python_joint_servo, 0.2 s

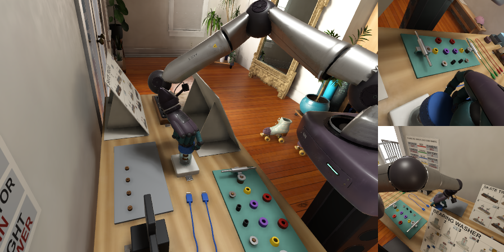R joints 54 75 48 76 146 -84 38, 450 -175 104, -1 0 -100, -76 65 0, 33, tips 16 14 111, 15 80 111, 7 45 63, -10 43 56, -22 41 51. Torso joints 802. Base. Camera 497 379 562, -7 -83 -56, -100 3 8
arm.servo_j([0.939, 1.310, 0.846, 1.330, 2.540, -1.464, 0.671])
arm.gripper.move(0.033)
arm.move_thumb(0.016, 0.014, 0.111)
arm.move_index(0.015, 0.080, 0.111)
arm.move_middle(0.007, 0.045, 0.063)
arm.move_ring(-0.010, 0.043, 0.056)
arm.move_little(-0.022, 0.041, 0.051)
torso.move(0.802)
base.move(0.000, 0.000, 0.000)

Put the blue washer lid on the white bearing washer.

arm.servo_j([0.965, 1.321, 0.864, 1.329, 2.552, -1.450, 0.720])
arm.gripper.move(0.019)
arm.move_thumb(0.017, 0.024, 0.109)
arm.move_index(0.017, 0.069, 0.108)
arm.move_ring(-0.010, 0.042, 0.056)
arm.move_little(-0.021, 0.041, 0.051)
